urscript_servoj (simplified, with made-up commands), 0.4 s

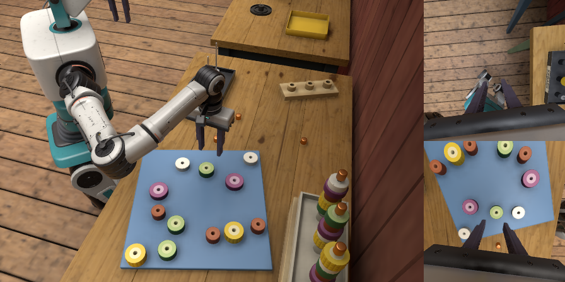R joints 122 88 -104 104 -84 107 -24, 359 -487 108, 0 0 -100, -65 76 0, 51. L joints 139 51 -93 121 -46 102 -54, 283 193 239, 1 0 -100, 79 -62 1, 40. Torso joints 384. Base. Camera 76 -1103 870, 29 62 -73, 91 -42 0
right: servoj([2.1369, 1.5320, -1.8140, 1.8105, -1.4706, 1.8739, -0.4148])
right: rq_move(154)
left: servoj([2.4209, 0.8870, -1.6284, 2.1176, -0.7996, 1.7861, -0.9341])
left: rq_move(175)
set_torso([0.384])
set_base([0.000, 0.000, 0.0000])

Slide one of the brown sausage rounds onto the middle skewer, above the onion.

right: servoj([2.1562, 1.6841, -1.7796, 1.6534, -1.6077, 1.9440, -0.5232])
left: servoj([2.4216, 0.8856, -1.6284, 2.1167, -0.7995, 1.7871, -0.9338])
set_base([0.000, 0.000, -0.0003])
